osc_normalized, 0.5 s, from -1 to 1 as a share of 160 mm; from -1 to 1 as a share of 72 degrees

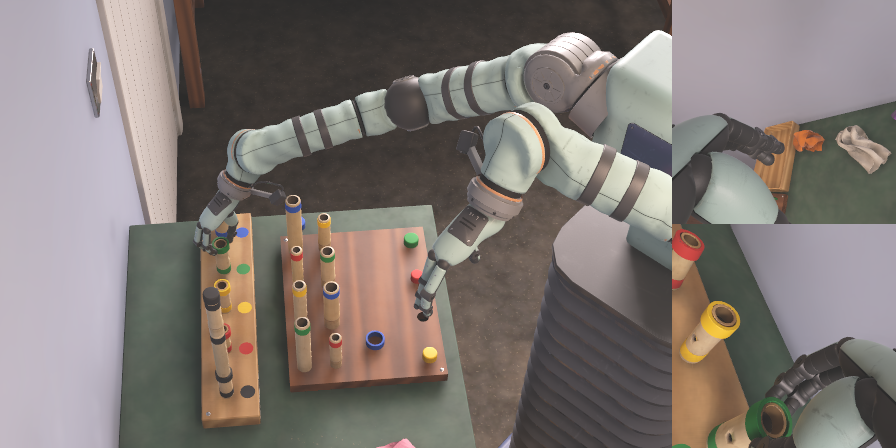R 409 -659 88, -1 1 -100, 98 -21 -1, 24, tips 12 19 104, 20 56 105, 5 56 105. L 503 -79 597, 0 0 -100, -100 0 0, 81, tips 13 10 103, 18 -89 104, 3 -90 105. Base. Camera 1174 381 1668, -46 -45 -77, -69 73 -1

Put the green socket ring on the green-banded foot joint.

[0.001, -0.003, -0.009, 0.000, 0.000, 0.000, 0.40, -0.007, -0.097, 0.023, 0.007, 0.042, 0.011, -0.004, 0.044, 0.017, 0.000, 0.000, 0.000, 0.000, 0.000, 0.000, -1.00, 0.000, 0.000, 0.000, 0.000, 0.000, 0.000, 0.000, 0.000, 0.000, 0.000, 0.000, 0.000]
